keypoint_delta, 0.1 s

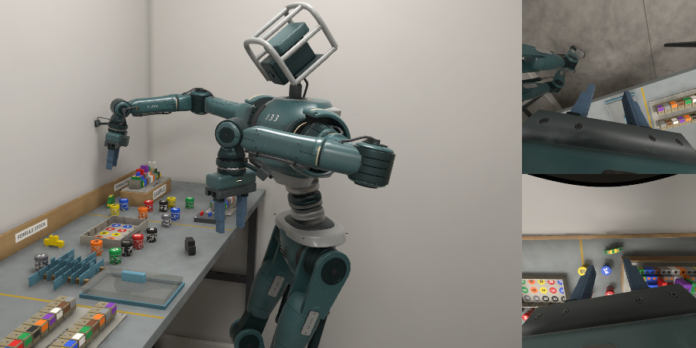R -523 415 1836, -17 99 -2, -1 1 100, 50. L -52 378 1110, 1 100 0, -71 1 -70, 50. Base. Camera 1457, 1 23 97, 100 -4 0

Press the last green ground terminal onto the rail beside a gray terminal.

R500524500 L500500500 B500500500
